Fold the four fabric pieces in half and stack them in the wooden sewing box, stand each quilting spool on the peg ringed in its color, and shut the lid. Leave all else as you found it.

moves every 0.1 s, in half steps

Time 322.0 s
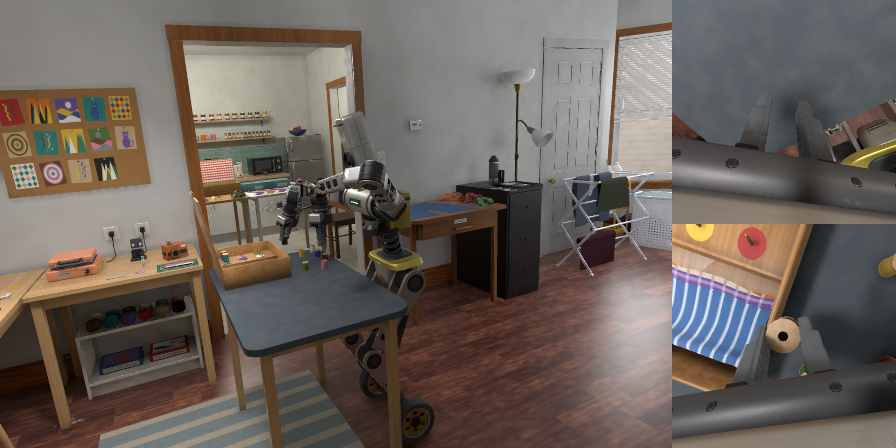C512 R426614722469593520555500584029e444563783 L479601637500600500536500593026e527532585

R408494496500488502500
R404496494500488502500
R406498494500488502500
R406500492500488502500
R406502492500490502500
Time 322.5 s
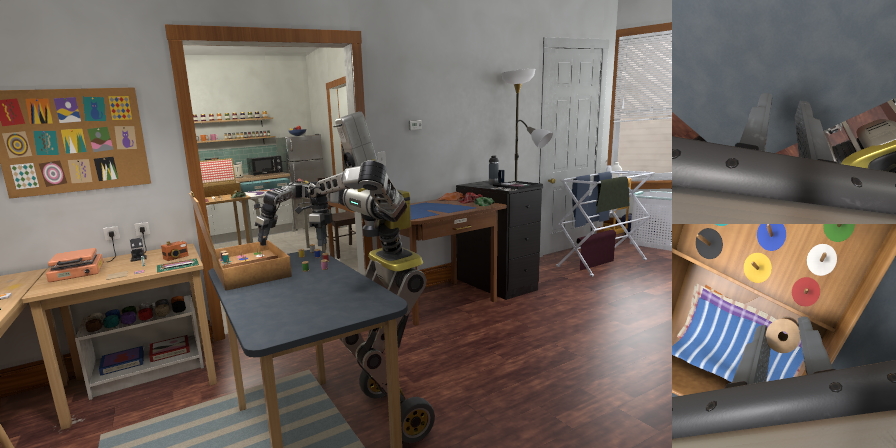C512 R399614721467593517545500589029e442564780 L479601637499600500536500593026e527532585

R406504490500492502500
R408506490498492502500
R408508490498492502500
R410510490500492502500
R414510488500492502500
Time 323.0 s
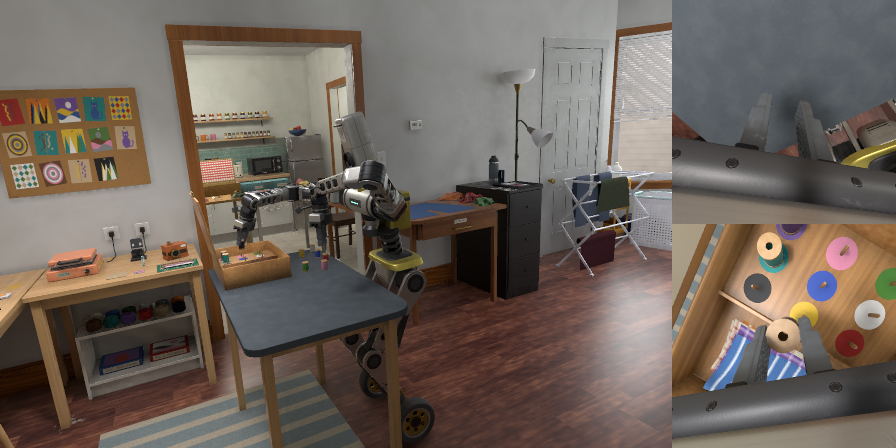C512 R377615719466593514539500592029e438565769 L479601637499600500536500593026e527532585

R422514491500494502500
R434524491500496502500
R446534491
R462538493
R476532496
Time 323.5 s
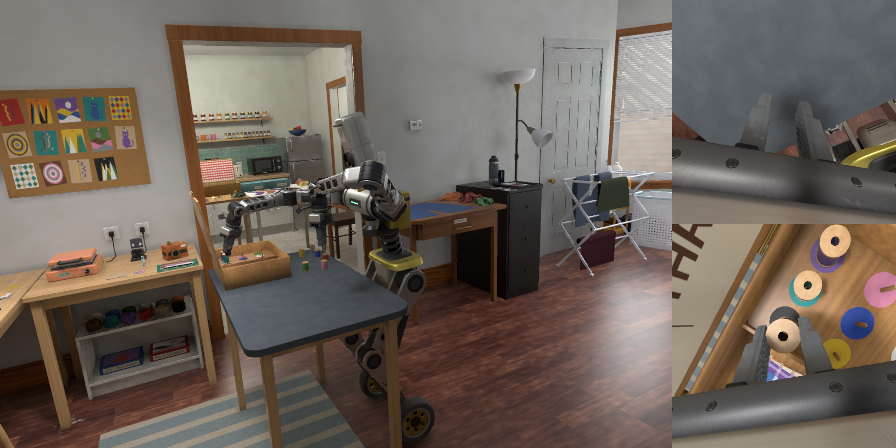C512 R359623717465593513536500593029e435569756 L479601637499600500536500593026e527532585

R488520498
hold
hold
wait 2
R500504498
R500506496
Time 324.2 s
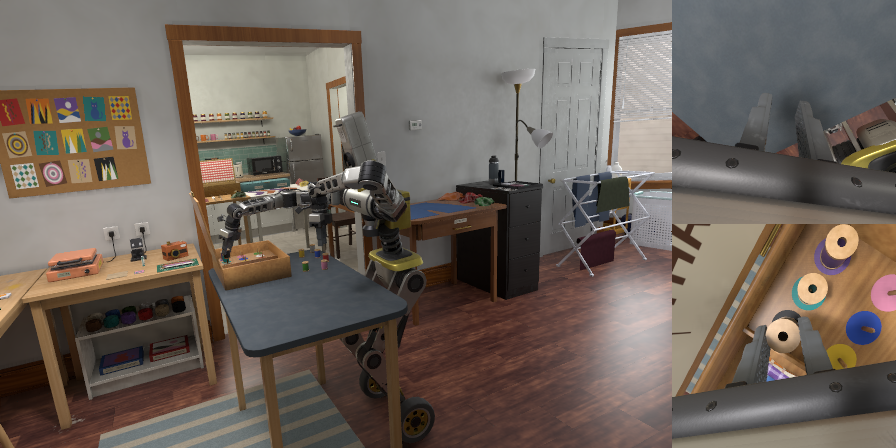C512 R358625717465593513536501593029e434571754 L479601637500600500536500593026e527532585

R500508498
R500510500
R500512500
R500512500
R500510500
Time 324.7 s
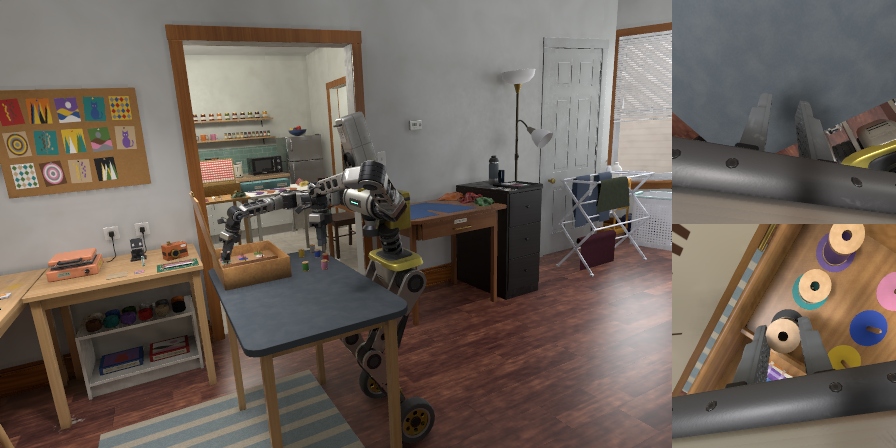C512 R358628716465593513536500593029e434572753 L479601637500600500536500593026e527532585

R500510500
R500512500
R500512500
R500512500
R500512500
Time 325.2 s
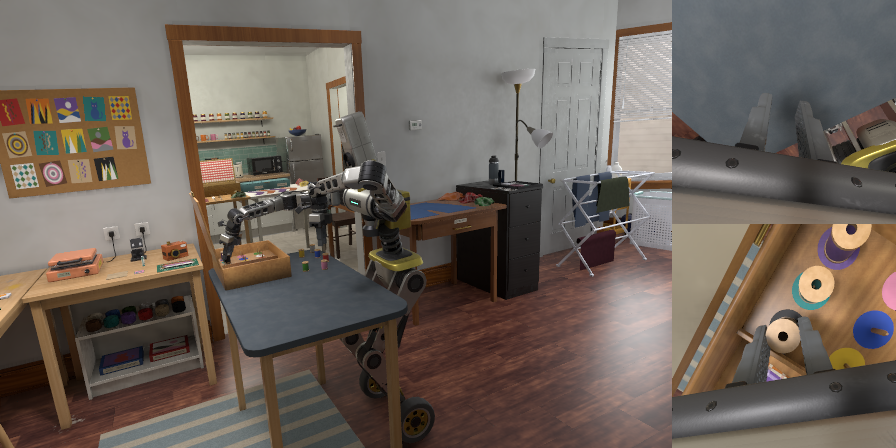C512 R358631716465593513536501593029e434574753 L479601637500600500536500593026e527532585

R500510500
R500510500
R500508500
hold
hold
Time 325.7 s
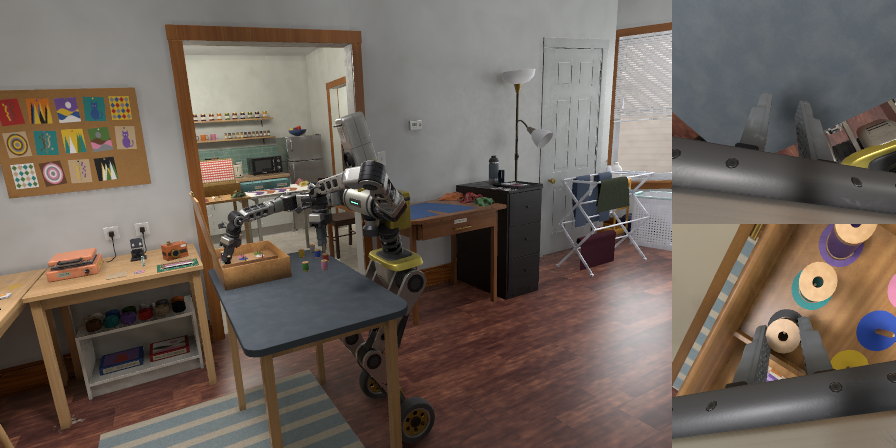C512 R358633716465593513536501593029e434575753 L479601637500600500536500593026e527532585

R500500500500498498510
R500500500500498498504
R500500500500500500507
hold
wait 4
R500498500 L500498500
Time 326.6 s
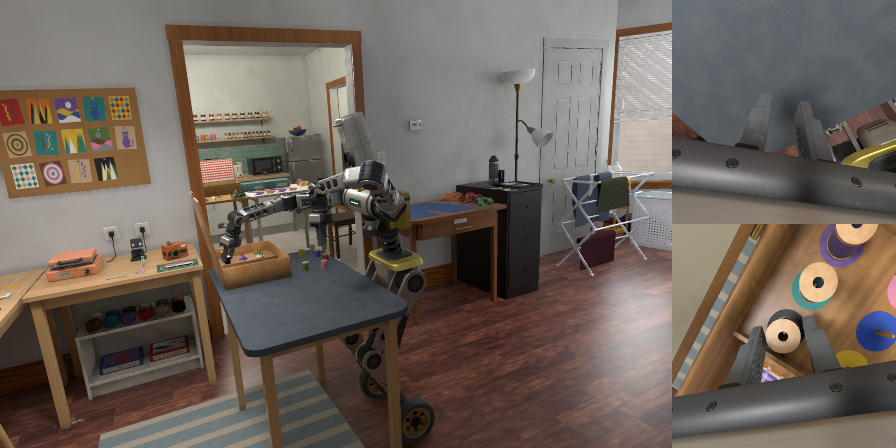C512 R358633716465593513536500593038e434575753 L479601637500600500536500593026e527532585

R500490500e500490500 L500490500e500486502
R500474500e500476500 L500476500e500470502
R500462500e500462500 L500462500e498460502
R500454500e500454500 L500452500e500456500
R500444500e500450502 L500444500e502454502
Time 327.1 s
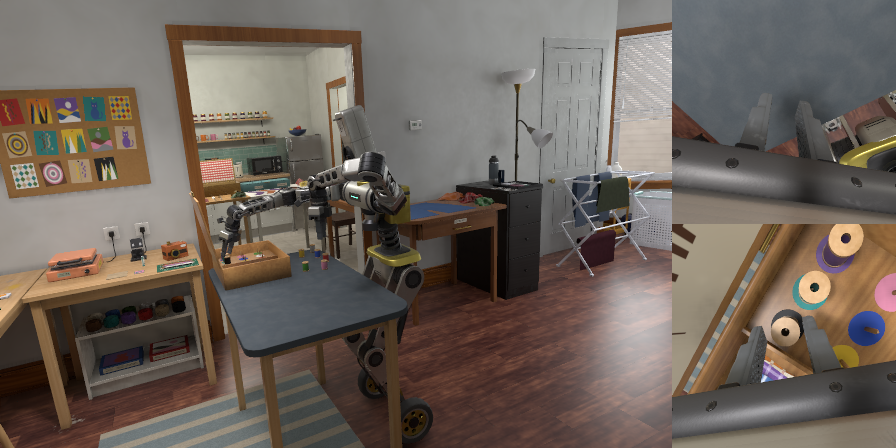C512 R358625716465593513536500593038e434567753 L479593637500600500536500593026e527524585

R502450500e500454502 L500450500e502456502
R500460500e500460500 L500460500e498460500
R500460500e500458498 L500460498e498458500
R500456500e500456500 L500458498e500456500
R500456500e500456500 L502458500e498456502
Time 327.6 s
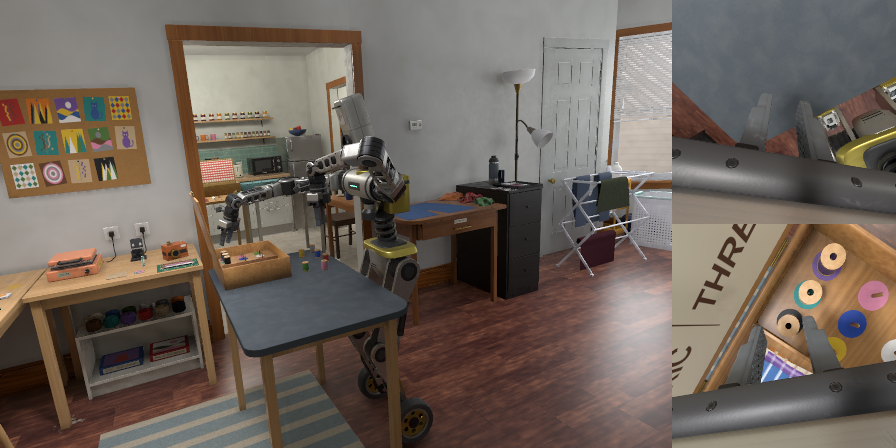C512 R358612716465593513536500593038e434554753 L479580636500600500536500593026e528511585

R500462500e500458498 L500462500e498458500
R500472500e500464498 L500472500e494462500
R500486500 L500486500
hold
hold
